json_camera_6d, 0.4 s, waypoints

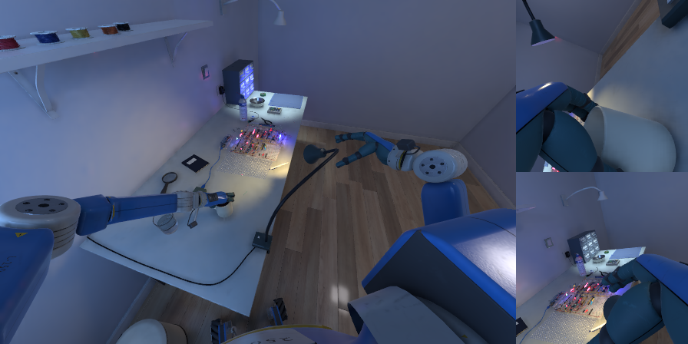R 256 -67 539, -79 19 58, 25 -77 59, 96, tips 15 -12 123, 21 106 124, 4 106 125. L -163 142 799, 2 32 95, -93 35 -10, 73, tips 16 -1 125, 21 -89 125, 4 -89 125. Base. Camera 742, 0 -70 -71
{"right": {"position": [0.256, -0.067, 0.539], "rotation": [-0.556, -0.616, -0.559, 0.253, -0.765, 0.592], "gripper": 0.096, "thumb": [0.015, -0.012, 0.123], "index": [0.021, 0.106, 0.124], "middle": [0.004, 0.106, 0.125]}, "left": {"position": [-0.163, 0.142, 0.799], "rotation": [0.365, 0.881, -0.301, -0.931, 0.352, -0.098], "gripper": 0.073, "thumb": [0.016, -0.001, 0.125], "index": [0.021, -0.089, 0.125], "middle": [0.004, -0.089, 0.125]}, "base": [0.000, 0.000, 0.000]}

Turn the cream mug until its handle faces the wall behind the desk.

{"right": {"position": [0.255, -0.067, 0.538], "rotation": [-0.556, -0.614, -0.560, 0.252, -0.767, 0.591], "gripper": 0.096, "thumb": [0.015, -0.012, 0.123], "index": [0.021, 0.106, 0.124], "middle": [0.004, 0.106, 0.125]}, "left": {"position": [-0.162, 0.144, 0.799], "rotation": [0.360, 0.880, -0.308, -0.933, 0.347, -0.101], "gripper": 0.058, "thumb": [0.015, -0.029, 0.123], "index": [0.020, -0.072, 0.125], "middle": [0.004, -0.081, 0.124]}, "base": [0.000, 0.000, 0.000]}
